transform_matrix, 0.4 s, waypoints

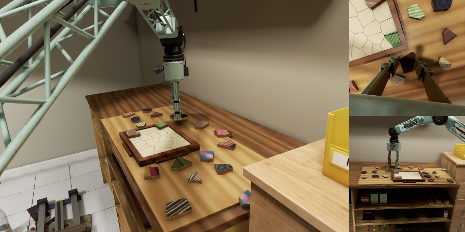R 667 792 869, 0 0 -100, 43 90 0, 55. Base. Camera 229 -177 1230, 38 86 -33, 90 -42 -7
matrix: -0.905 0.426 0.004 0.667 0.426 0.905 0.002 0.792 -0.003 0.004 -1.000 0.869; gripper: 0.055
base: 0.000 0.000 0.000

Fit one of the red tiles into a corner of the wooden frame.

matrix: -0.630 0.777 -0.004 0.606 0.777 0.630 -0.003 0.738 0.000 -0.005 -1.000 0.888; gripper: 0.046
